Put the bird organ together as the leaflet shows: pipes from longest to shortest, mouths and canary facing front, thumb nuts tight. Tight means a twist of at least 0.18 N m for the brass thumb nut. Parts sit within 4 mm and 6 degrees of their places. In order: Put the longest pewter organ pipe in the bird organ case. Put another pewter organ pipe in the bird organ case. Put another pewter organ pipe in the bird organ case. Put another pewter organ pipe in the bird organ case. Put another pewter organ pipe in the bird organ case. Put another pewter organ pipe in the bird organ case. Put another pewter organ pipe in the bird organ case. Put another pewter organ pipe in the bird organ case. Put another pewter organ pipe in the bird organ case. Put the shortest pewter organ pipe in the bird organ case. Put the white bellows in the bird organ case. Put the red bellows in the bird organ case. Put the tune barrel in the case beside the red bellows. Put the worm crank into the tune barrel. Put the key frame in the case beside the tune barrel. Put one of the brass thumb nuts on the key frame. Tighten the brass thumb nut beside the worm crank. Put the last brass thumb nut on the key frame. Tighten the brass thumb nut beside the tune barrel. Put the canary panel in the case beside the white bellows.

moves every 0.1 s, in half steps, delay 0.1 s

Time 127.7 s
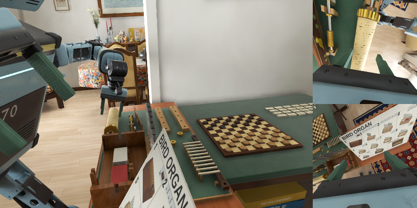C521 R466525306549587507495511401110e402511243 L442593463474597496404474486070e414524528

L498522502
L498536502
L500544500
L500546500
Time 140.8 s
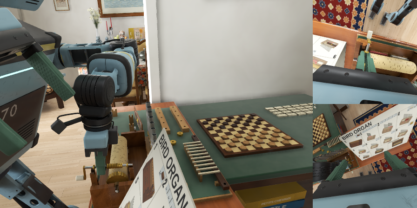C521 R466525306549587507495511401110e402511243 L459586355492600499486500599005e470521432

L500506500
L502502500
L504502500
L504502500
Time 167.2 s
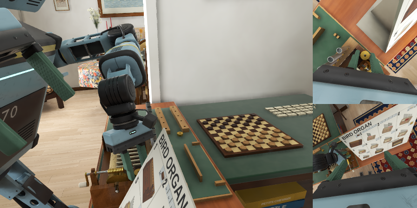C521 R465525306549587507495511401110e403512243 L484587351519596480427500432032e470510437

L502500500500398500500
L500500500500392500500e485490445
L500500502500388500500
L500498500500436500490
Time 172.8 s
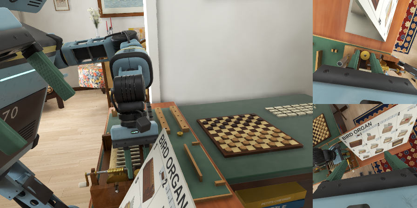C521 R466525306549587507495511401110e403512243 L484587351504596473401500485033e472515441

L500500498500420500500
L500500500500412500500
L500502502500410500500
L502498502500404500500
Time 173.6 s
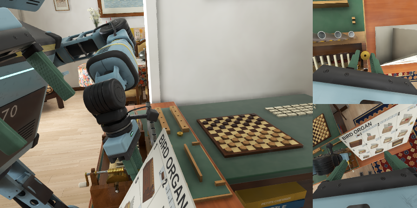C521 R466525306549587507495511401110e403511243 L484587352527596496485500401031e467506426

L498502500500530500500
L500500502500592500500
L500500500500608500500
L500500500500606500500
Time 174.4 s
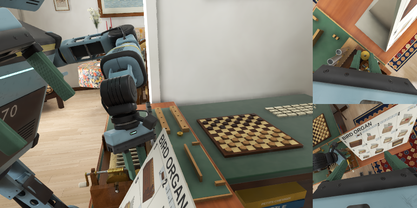C521 R466525306549587507495511401110e402511243 L484587351514596477414500449024e470510437

L500500500500574498510
L500500500500514500508e500496502
L500500500500450500500
L500498500500420498500
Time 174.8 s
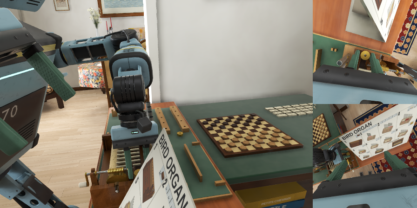C521 R466525307549587507495511401110e403512243 L484588351506596473403499475032e471514441

L500498500500412500500
L500500500500410500500
L502500500500404500500
L502498500500398500500e485478445
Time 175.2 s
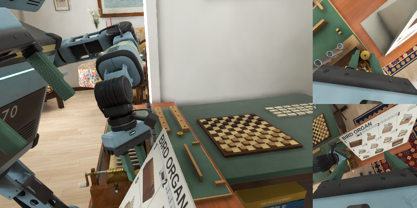C521 R466525306549587507495511401110e403512243 L484587351522596484440500420032e470508435

L500500502500392500500
L500500502500388500500
L500500500500438500490
L500500498500530500500
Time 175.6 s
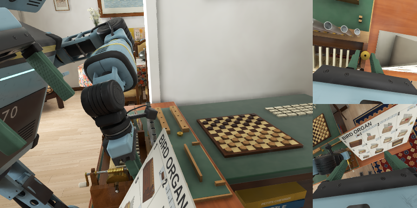C521 R465525306549587507495511401110e403512243 L484587352527596502507500400032e466506423

L502500500500592500500
L500500500500608500495
L500500500500606500500e513508553
L500500500500598500500
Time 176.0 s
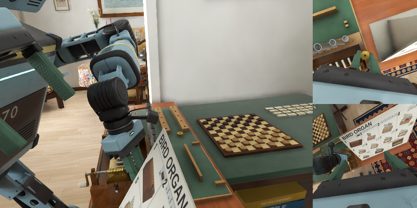C521 R466525307549587507495511401110e403512243 L484587351524596487452500412024e469507430

L500500500500592498500
L500500500500588500500
L500500500500588500500
L500500500500576498510
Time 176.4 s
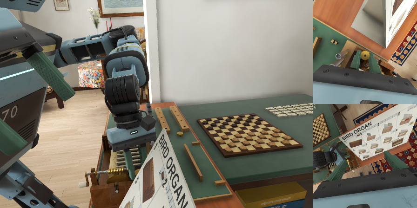C521 R466525306549587507495511401110e403512243 L484587351512596475410500456024e471511439

L500500500500514498507
L500500500500448500500
L500500498500418500500e493466478
L500500500500412500500
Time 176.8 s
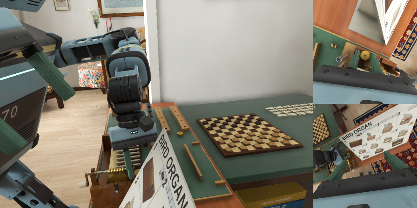C521 R466525307549587507495511401110e403512243 L484587351509596474405500467031e471513440

L500500500500410500500
L502500500500406500500e486474451
L502500500500400500500
L500498502500392500500
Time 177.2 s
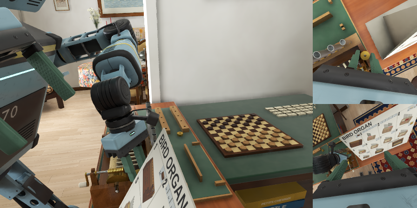C521 R466525307549587507495511401110e403512243 L484587351524596488456500410031e469506432

L500502502500386500500
L500500500500436500490
L500500500500530500500
L500500500500592500500
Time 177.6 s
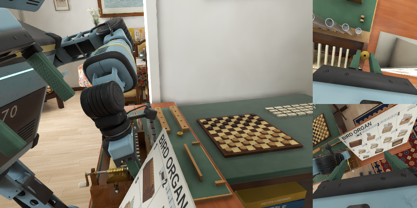C521 R466525306549587507495511401110e403512243 L484587352527596503509500400024e466506422

L500500500500608500500
L500500500500606500500e514508551
L498500500500600498496
L498500500500594498500
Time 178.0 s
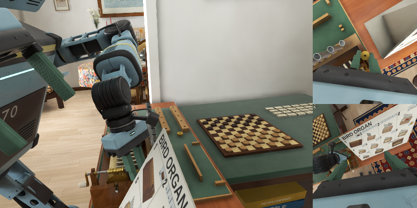C521 R466525306549587507495511401110e403512243 L484588351521596483437500422024e469507432

L498500500500590500500
L498500500500588500500
L498500500500574500510
L500500500500514500507
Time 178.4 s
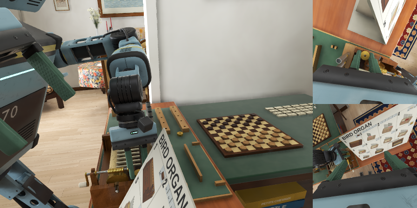C521 R466525306549587507495511401110e403512243 L484587351506596473402500478024e471512440

L500500500500450500500
L500498500500420500500e493464478
L500500500500412500500
L502500500500410498500
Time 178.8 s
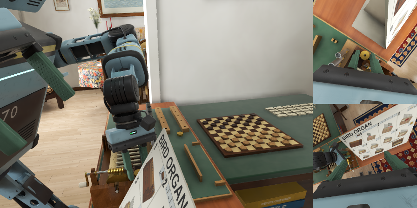C521 R465525306549587507495511401110e403512243 L484587351515596477416500445031e471510438

L502498500500426500500
L500500500500448500500
L500500500500462500500
L500500502500466500500
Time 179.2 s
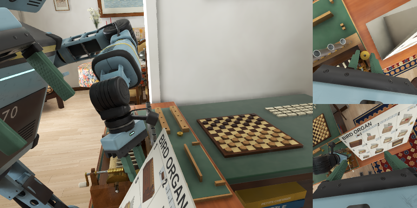C521 R466525306549587507495511401110e403512243 L484587351524596486449500414031e469506431

L500500500500466500500e493490480
L500500500500466500500
L502500500500460500500
L500502502500432500500
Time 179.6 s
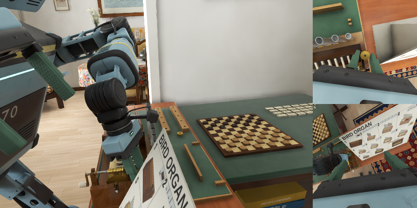C521 R466525306549587507495511401110e403512243 L484587351527596494477500403031e468505427

L500500502500418500490
L500500498500484500500
L500500500502568500500
L500500500500606500500e515500553
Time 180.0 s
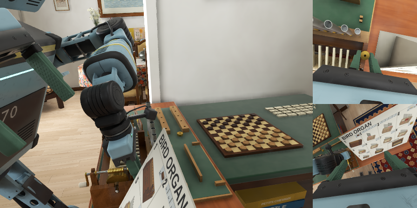C521 R465525306549587507495511401110e403512243 L484588352527596501501500400024e466506422

L500500500500608500495
L500500500500602500500
L500500500500596500500
L498500500500590500500
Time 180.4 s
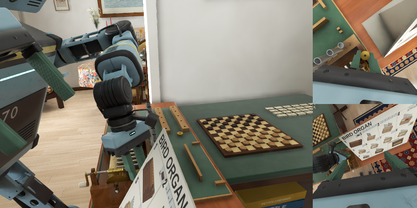C521 R466525306549587507495511401110e403512243 L484588351521596483437500423024e470507434

L498500500500588500500
L498500500500588500500e505524520
L500500500500548500510
L500500500500478500507
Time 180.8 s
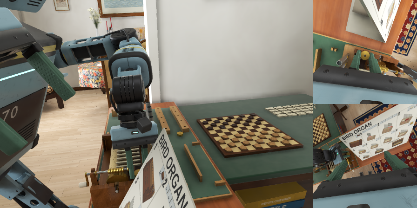C521 R466525306549587507495511401110e403512243 L484587351504596473401500484024e471513440

L500500500500430498500
L500498500500414498500
L502498500500410500500
L500500500500416500500
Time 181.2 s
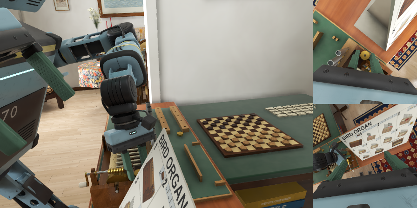C521 R465525306549587507495511401110e403512243 L484587351517596479421500439031e470509437

L500500500500438500500e491484472
L502500500500456500500
L502500500500464500500
L500500500500466500500
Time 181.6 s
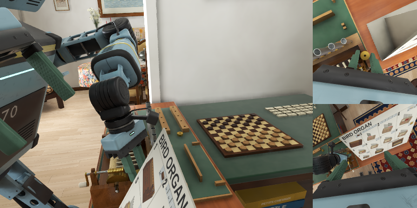C521 R466525306549587507495511401110e403512243 L484588351525596488455500411031e469506431

L500500500500466500500
L500500502500466500500
L500500502500454500500e491492474
L500500500500434500500
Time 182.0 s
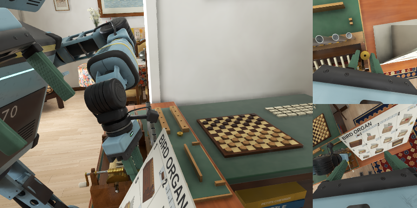C521 R466525306549587507495511401110e403512243 L484588352527596495481500402031e468505427

L500500500500440500500
L500500500500468500500
hold
hold
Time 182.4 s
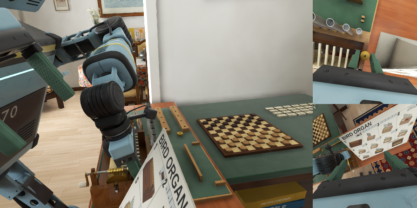C521 R466525306549587507495511401110e403512243 L484588352527596504515500401031e466505421

hold
L500500498500546500490
L500500498500592500500
L500500500500606500500
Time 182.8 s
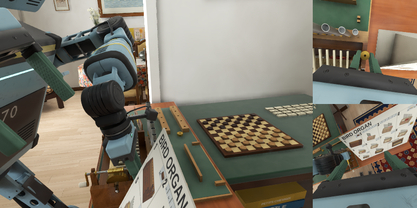C521 R465525306549587507495511401110e403512243 L484588352527596501502501400025e466505423

L500500500500604500500
L498500500500598500495e512510549
L498500500500592500500
L498500500500588500500
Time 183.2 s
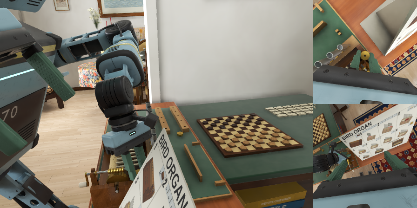C521 R466525306549587507495511401110e403512243 L484588351518596479425500434024e470507434

L498500500500584500500
L498500500500580500510
L500500500500526500507
L500500500500458500500
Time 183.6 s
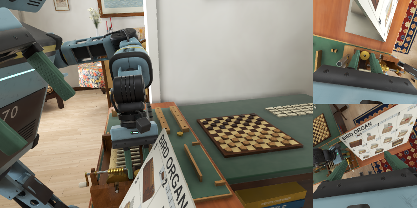C521 R466525306549587507495511401110e403512243 L484588351504596472401500486033e471513440

L500500500500422500500
L500500500500414500500e490462467
L502500500500412500500
L502500500500406500500
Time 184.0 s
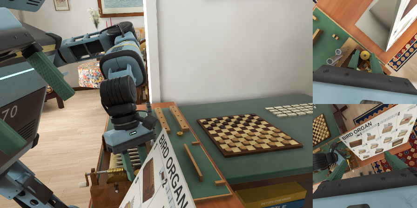C521 R466525306550587507495511401110e403512243 L484587351518596479424500435031e470508436

L500502502500400500500
L502498500500394500500
L502500502500388500500e483492439
L500500502500420500490
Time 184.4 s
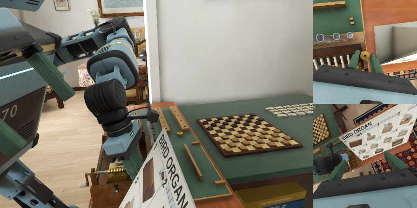C521 R466525306549587507495511401110e403511243 L484588352527596497491500400031e467505426

L498498500502510500500
L500498500500584500494
L500498500498608500500
L500498500500606500500
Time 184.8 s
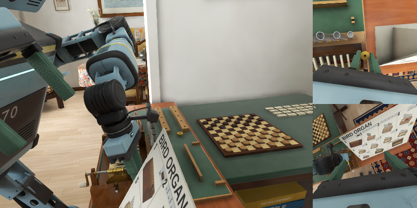C521 R466525306549587507495511401110e403512243 L484588351526596493474500404025e467505425

L498498500500598498500
L498498500500592498500
L498498500500590500500
L498498500500588500500e507524526
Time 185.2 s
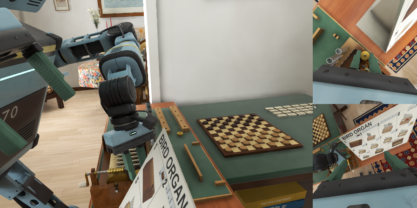C521 R466525306549587507495511401110e403512243 L484588351515596477416500446025e470509436

L498500500500582500510
L500498500500528500507
L500500502500460500500
L500500500500422498500
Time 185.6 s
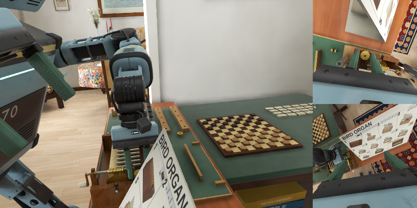C521 R466525307549587507495511401110e403512243 L484587351506596473403500478032e471513440

L500500500500412500500
L502500500500412500500e488466459
L502500500500406500500
L500500500500400500500
